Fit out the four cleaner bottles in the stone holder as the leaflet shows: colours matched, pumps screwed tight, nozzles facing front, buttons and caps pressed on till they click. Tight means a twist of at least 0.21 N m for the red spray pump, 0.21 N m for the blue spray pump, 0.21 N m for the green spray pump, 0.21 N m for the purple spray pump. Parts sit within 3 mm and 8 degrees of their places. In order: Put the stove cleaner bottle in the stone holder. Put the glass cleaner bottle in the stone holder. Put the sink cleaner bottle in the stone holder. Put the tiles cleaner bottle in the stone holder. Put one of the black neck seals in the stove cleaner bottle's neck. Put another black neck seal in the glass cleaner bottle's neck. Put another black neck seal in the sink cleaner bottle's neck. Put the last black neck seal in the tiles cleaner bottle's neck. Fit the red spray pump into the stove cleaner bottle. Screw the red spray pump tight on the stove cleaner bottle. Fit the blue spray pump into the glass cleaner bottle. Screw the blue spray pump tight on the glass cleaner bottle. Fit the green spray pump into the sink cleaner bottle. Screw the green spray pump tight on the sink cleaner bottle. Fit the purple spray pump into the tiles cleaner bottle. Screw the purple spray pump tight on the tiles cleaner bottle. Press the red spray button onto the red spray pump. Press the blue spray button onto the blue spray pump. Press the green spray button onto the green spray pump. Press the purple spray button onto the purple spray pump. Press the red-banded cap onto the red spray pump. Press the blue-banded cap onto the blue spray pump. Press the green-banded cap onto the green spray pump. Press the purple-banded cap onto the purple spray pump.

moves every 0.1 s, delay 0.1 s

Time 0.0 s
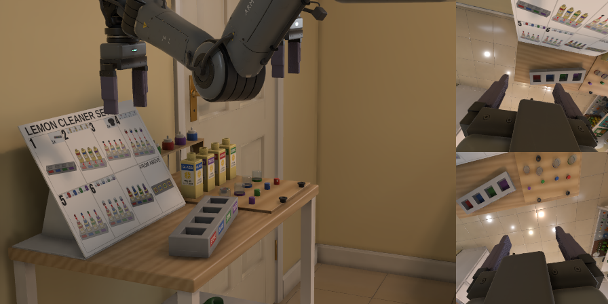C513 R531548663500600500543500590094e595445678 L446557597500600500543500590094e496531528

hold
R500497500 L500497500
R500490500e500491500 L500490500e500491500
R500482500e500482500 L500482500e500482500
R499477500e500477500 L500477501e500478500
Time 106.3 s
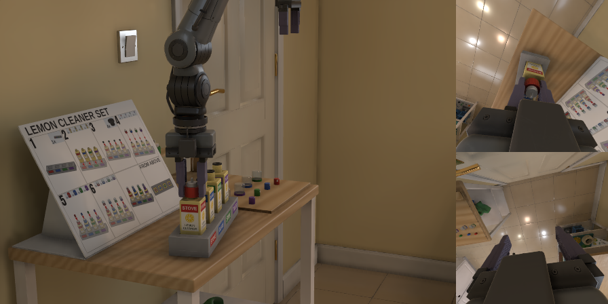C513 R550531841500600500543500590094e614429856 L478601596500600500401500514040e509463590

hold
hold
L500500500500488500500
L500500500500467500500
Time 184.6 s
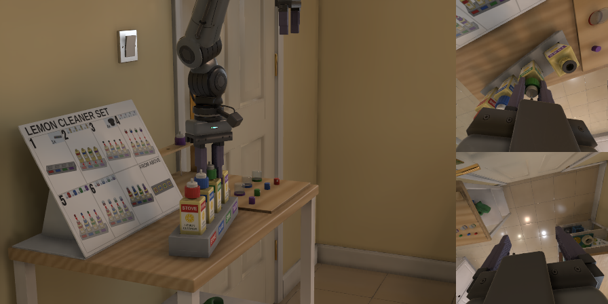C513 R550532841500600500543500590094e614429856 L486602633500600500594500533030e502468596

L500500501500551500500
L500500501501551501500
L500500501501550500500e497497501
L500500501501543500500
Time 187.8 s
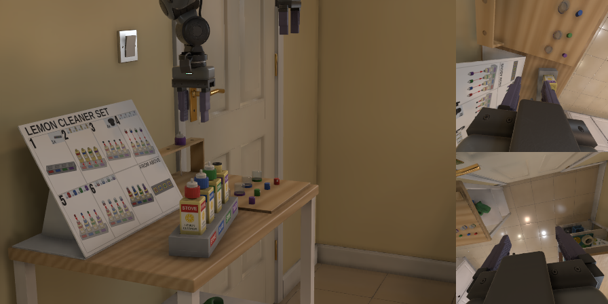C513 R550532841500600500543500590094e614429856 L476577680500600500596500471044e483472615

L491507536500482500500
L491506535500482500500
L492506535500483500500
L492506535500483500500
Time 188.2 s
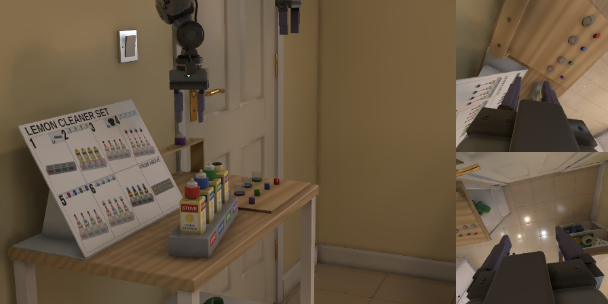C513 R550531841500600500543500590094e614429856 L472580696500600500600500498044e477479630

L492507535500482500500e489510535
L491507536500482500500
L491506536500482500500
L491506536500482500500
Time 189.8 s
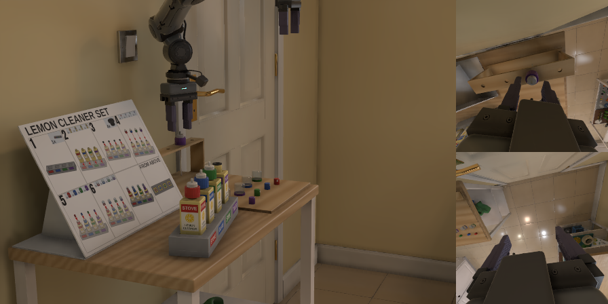C513 R550531841500600500543500590094e614429856 L463593737500600500576500565044e477492673

L500522500
L501523500
L500518500501499500500
L499510500
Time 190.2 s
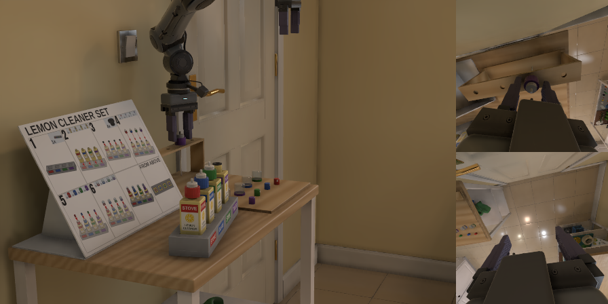C513 R550531841500600500543500590094e614429856 L463602737500600500576500565044e479496675

hold
hold
L500500500500500500469
hold
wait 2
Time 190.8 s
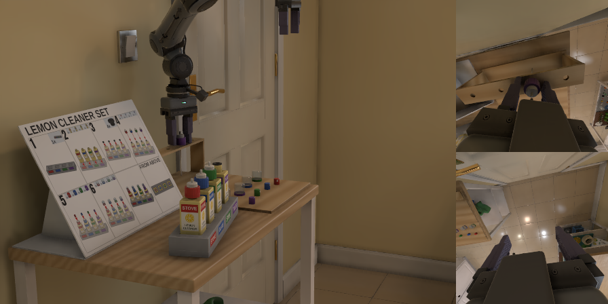C513 R550531841500600500543500590094e614429856 L463602737500600500576500565044e480497675

hold
hold
hold
hold
L500489500
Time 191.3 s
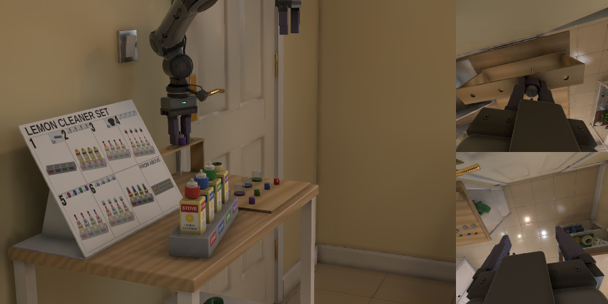C513 R550531841500600500543500590094e614429856 L463602737500600500576500565030e480497675

L500476500e491487493
L499464499
L500456500
L500451499e486474490
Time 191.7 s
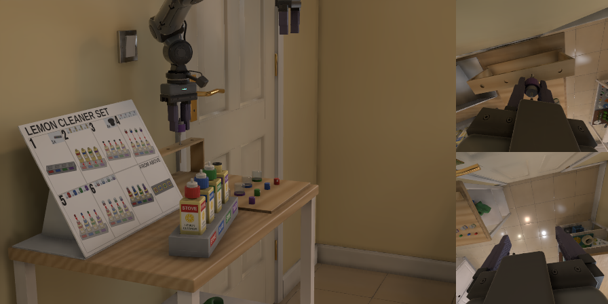C513 R550531841500600500543500590094e614429856 L463588737500600501576500565030e475490670

L501450496500499500500e483464490
L505456483500495500500e484461481
L511466469499490499500e488463469
L515477458499486499500e493469462
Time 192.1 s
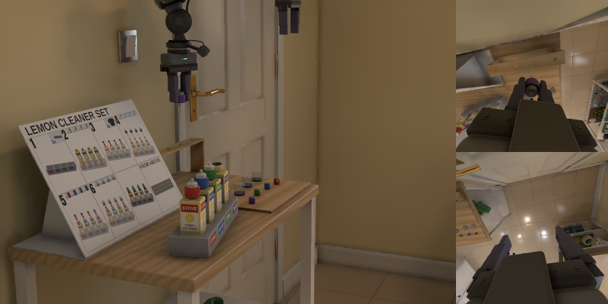C513 R550531841500600500543500590094e614429856 L465569730499600500570500571030e469474662

L516485453500484499500e498473458
L518492451500483499500e504483454
L517495451500483499500e510492452
L517498450500484499500
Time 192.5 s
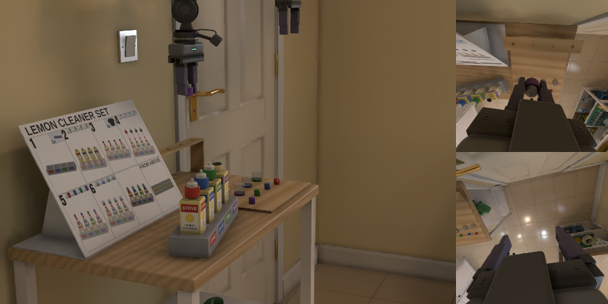C513 R550531841500600500543500590094e614429856 L472564709500600500550500586030e470466641

L517500451500484499500
L517501451500483500500
L517501451500483500500
L517502451500484500500
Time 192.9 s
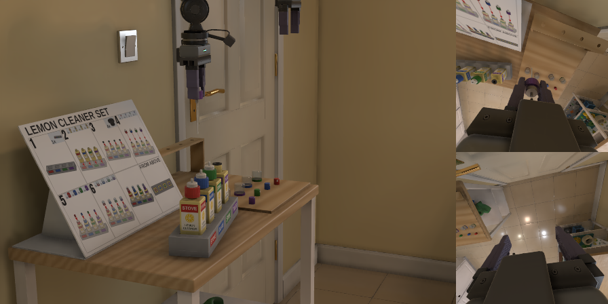C513 R550531841500600500543500590094e614429856 L479564687500600501527499596030e479465619

L517502451499484499500
L517502451500484499500
L516503452500484500500
L515506454500484500500
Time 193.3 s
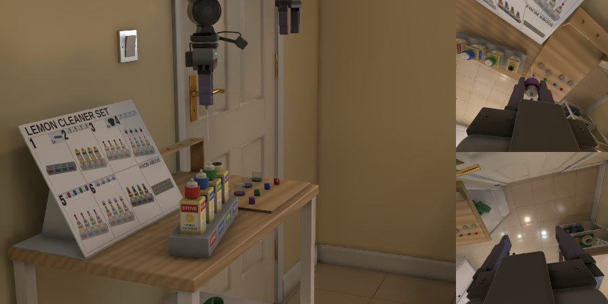C513 R550532841500600500543500590094e614429856 L486565662500600500499500600030e494461600

L514509460500486500500
L510511472500491500500
L505512484500495500500
L501508493
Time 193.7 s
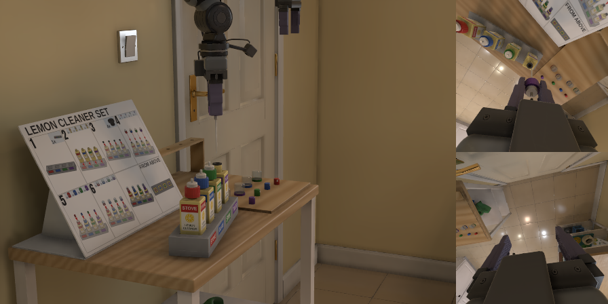C513 R550531841500600500544500590094e614429856 L490570652500600501487500599030e504458592

hold
L500500500
hold
L500501500
L500508500
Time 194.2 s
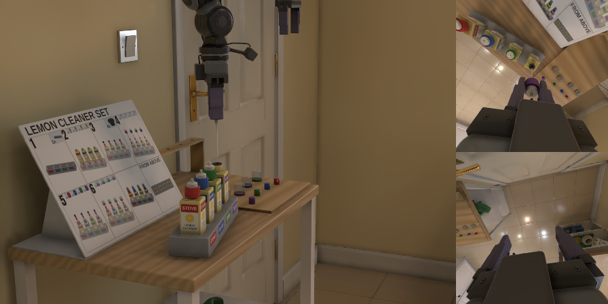C513 R550531841500600500543500590094e614429856 L490570651500600500487500599030e504458592

L500515500
L500518501
L500521500
L501527500
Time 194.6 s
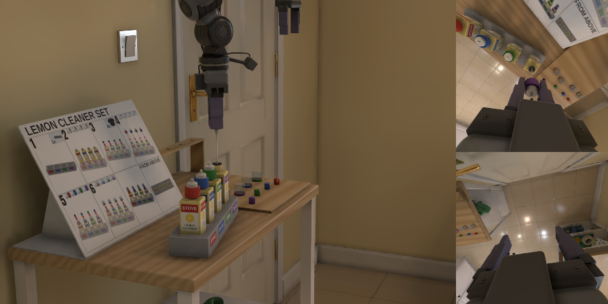C513 R550531841500600500543500590094e614429856 L490580651501600500487500599030e501461594

L500532500
L500533500
L500531500
L500523500
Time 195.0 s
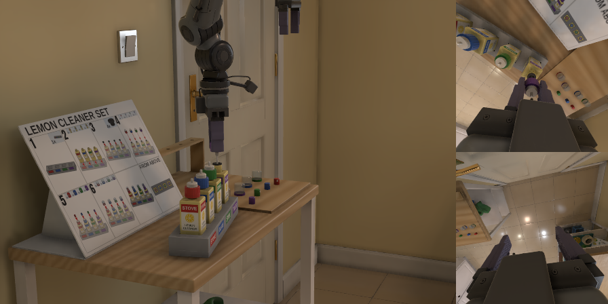C513 R550531841500600500543500590094e614429856 L490593651501600500487500599030e497468599

L500516500e493507508
L500512500
L499509500
L500505500
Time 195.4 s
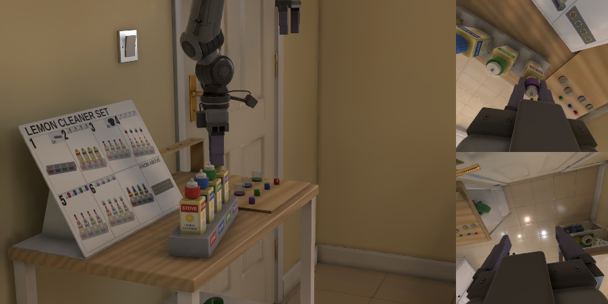C513 R550531841500600500543500590094e614429856 L490599651500600500487500599030e494471602

L500502500
hold
hold
L500502500500521500500
L500502500500543501500
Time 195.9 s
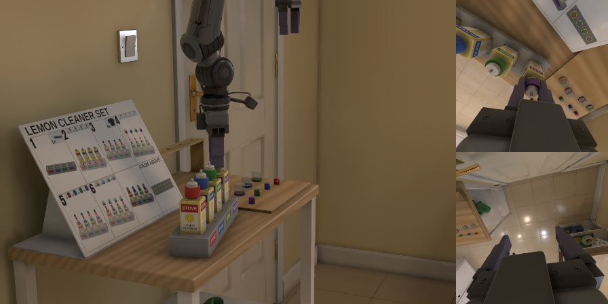C513 R550532841500600500543500590094e614429856 L490599651500600501499499600030e494471602

L500502500500551501500
L500502500500551500500e495499504
L500502500500551500500
L500502500500551501500
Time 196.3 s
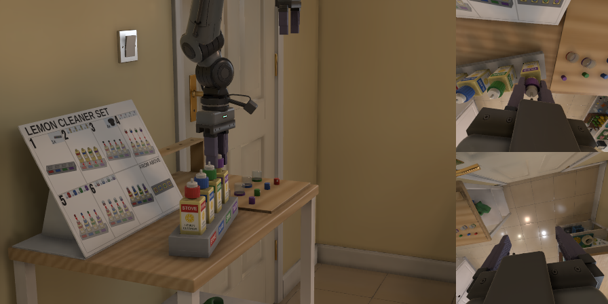C513 R550532841500600500543500590094e614429856 L490599651501600501569499572030e493470603

L500502500500552501500
L500502500500552500500
L500502500500551501500
L500502499500552501500
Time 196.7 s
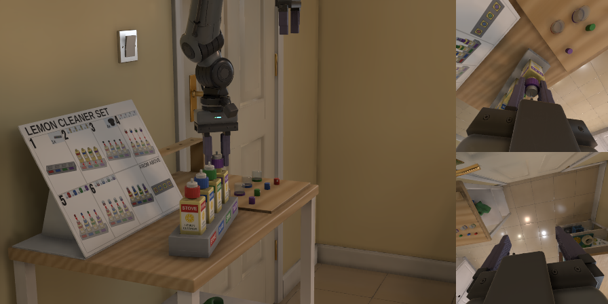C513 R550531841500600500543500590094e614429856 L490599651500600500600500504030e492470604

L499502499500552500500
L499502500500552500500
L499502500500551501500
L499502500501552501500
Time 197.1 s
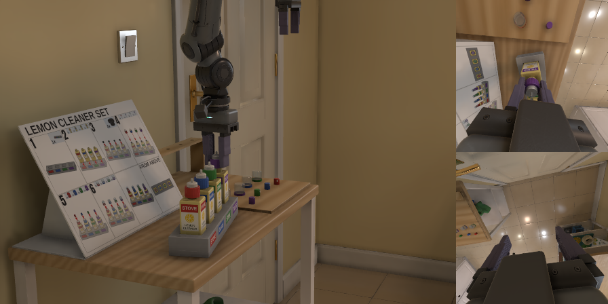C513 R550532841500600500543500590094e614429856 L490599651501600500573499432030e491469605

L499502500501552501500e501500499
L499502500501552501500e504504498
L499502500500551501500
L499502500500551501500
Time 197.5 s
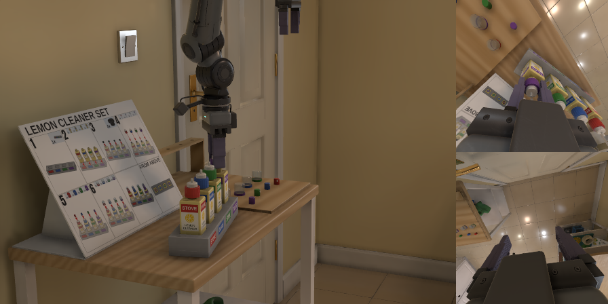C513 R550532841500600500543500590094e614429856 L490599651500600500495500400030e492470604

L499502500501552500500
L499502500501552500500e500500500
L499502501501551500500
L500502501501551501500e502502499
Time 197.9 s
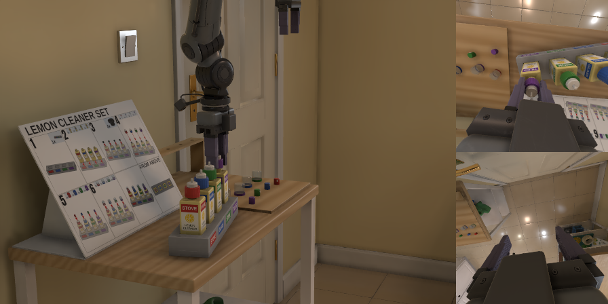C513 R550532841500600500543500590094e614429856 L490599651500600500433500426030e492469605

L500502501501552500500
L500502501500552500500
L500502501500551500500
L500502501501552500500e503502498
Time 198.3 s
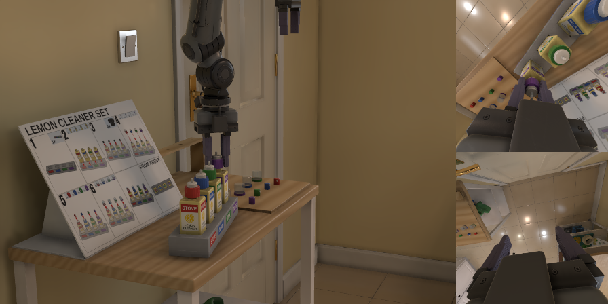C513 R550532841500600500543500590094e614429856 L490599651500600500400500494030e491469605

L500502501501552500500
L501502501500548500500
L500502501500530500500
hold
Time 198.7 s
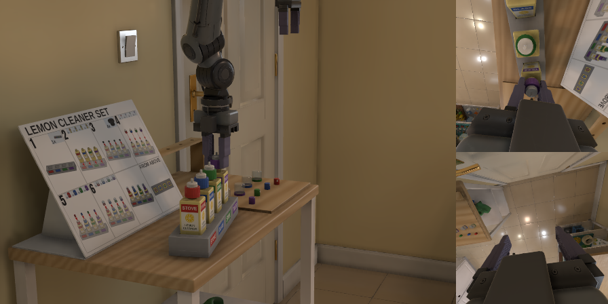C513 R550532841500600500543500590094e614429856 L490599651500600500417500556030e492470604

L501502500500502500500
hold
L500500500500500500500
hold
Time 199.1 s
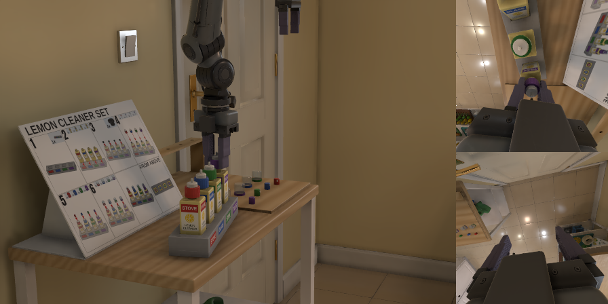C513 R550531841500600500543500590094e614429856 L490599651500600500417500556030e492470604

hold
hold
L500500501500500500511
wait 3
L500500500500498500500
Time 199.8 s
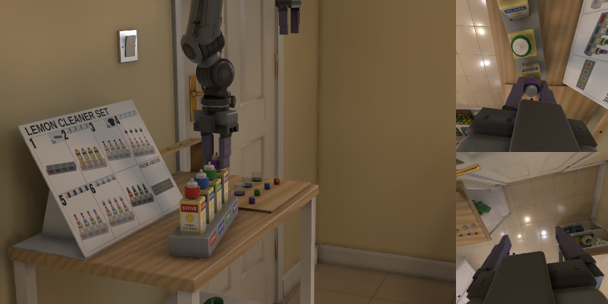C513 R550531841500600500543500590094e614429856 L490599651500600500417500556041e492470604

L500501499500482500500
L501502499500461500500
L501501500500450499500
L500500500500448499500
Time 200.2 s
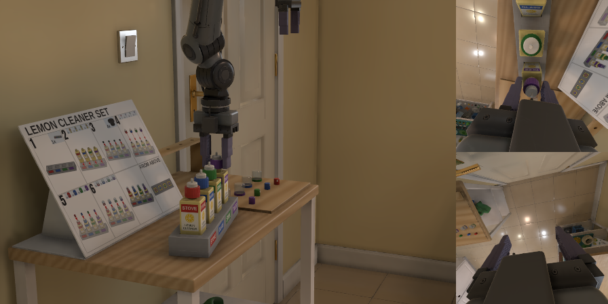C513 R550531841500600500543500590094e614429856 L490600651500600500402500520041e493471604

L499500500500447500500
L500500500500446500500
L500500500500447500500e501501500
L500500500500447500500
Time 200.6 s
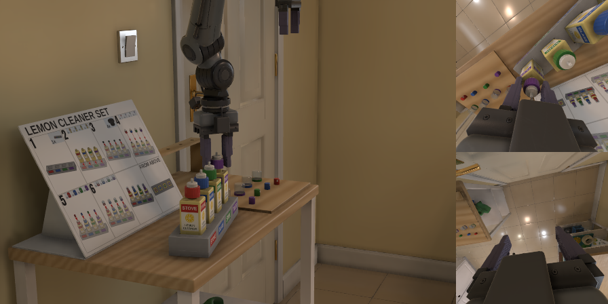C513 R550531841500600500543500590094e614429856 L490600651500600500424501435041e494471603

L500500500500447500500
L501500499499447500500
L500500500499447500500
L499500501500447500500
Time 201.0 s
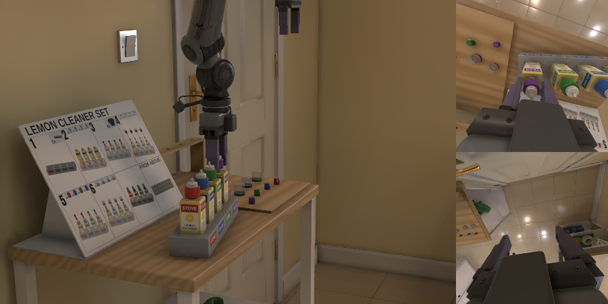C513 R550531841500600500543500590094e614428856 L490600651500600500495500400041e496473602

L500500500500447500500
L500500500500447500500e500499499
L500500500500447500500
L499500501500447500500
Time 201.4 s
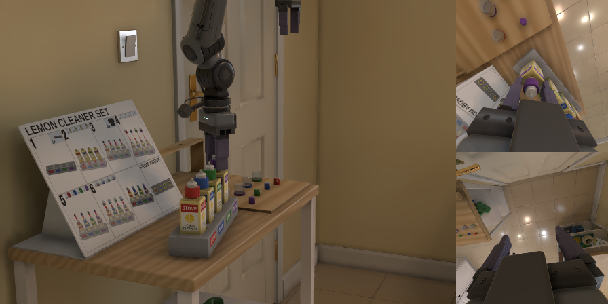C513 R550532841500600500543500590094e614429856 L490600651500600500561500421041e496473601

L501501500500447499500
L500500500500447500500
L500500500500447500500
L500500500500447500500
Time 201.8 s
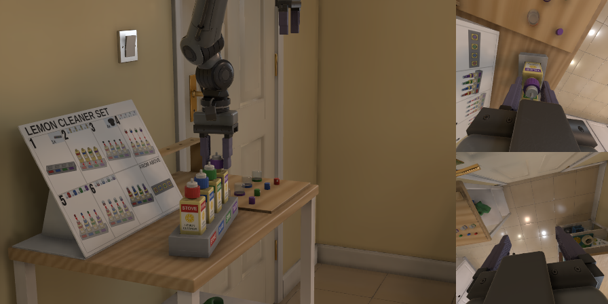C513 R550531841500600500543500590094e614429856 L490600651500600500600500500041e498474600

L500500500500447500500
L500500500500447500500e500500500
L500500500500447500500
L499500501500447500500
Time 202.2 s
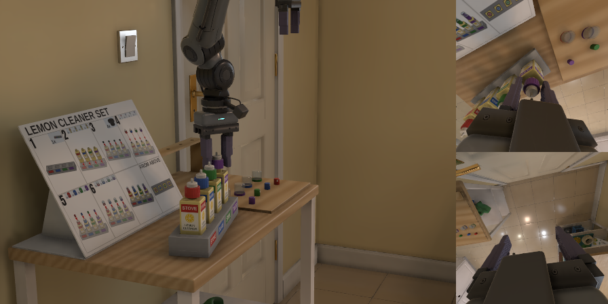C513 R550531841500600500543500590094e614429856 L490600651500600500568500573041e499474600

L501500500500447499500
L500500500500447500500
L500500500500447500500
L500500500500449500500
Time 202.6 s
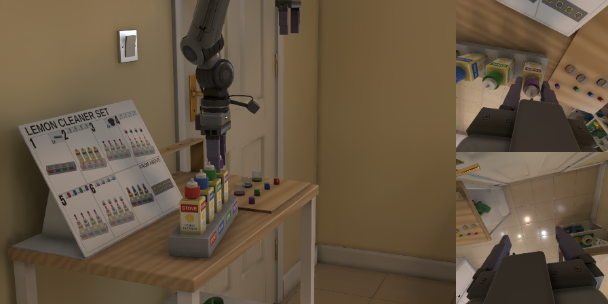C513 R550531841500600500543500590094e614429856 L490600651500600500504500600041e500476599

L500500500500465500500
Le498499501
L500500500
L499500500500500500472
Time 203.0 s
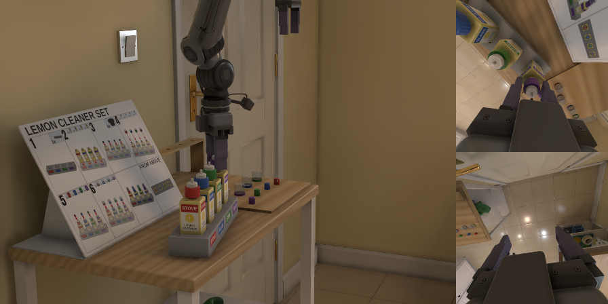C513 R550531841500600500543500590094e614429856 L490600651500600500464500593041e500475599

hold
hold
hold
hold
